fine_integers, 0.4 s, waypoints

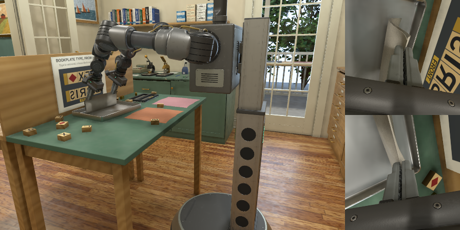R 718 -89 102, 47 -6 -88, 87 -12 47, 2. L 744 99 103, 46 -6 -88, 87 -13 47, 2. Base. Camera -197 1157 384, 37 -89 -28, -92 -38 -1
71759,-8909,10222,20677,17995,4536,186,74363,9932,10266,20700,17962,4495,194,0,0,0

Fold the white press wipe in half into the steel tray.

70526,-8752,9347,20685,18000,4516,0,73105,10087,9349,20713,17966,4495,0,-56,0,-13
